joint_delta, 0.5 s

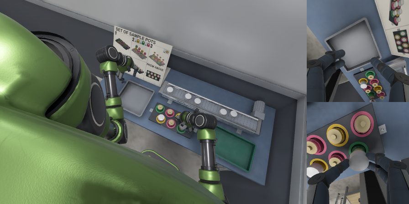R joints -30 -7 103 32 -71 126, 384 18 84, 0 0 -100, -17 -98 0, 31, tips 0 -24 144, 12 24 147, -12 24 146. L joints 41 1 115 36 -96 125, 426 431 203, 0 0 -100, 91 -42 0, 53, tips 0 35 145, 12 -34 147, -12 -35 146. Torso joints 824. Base. Camera 83 34 928, 36 23 -91, 55 -84 0

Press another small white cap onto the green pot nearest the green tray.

R501503445511544469485t500528487i500475490m500475491 L500500500500500500501t500500500i500499500m500499500 B500500500
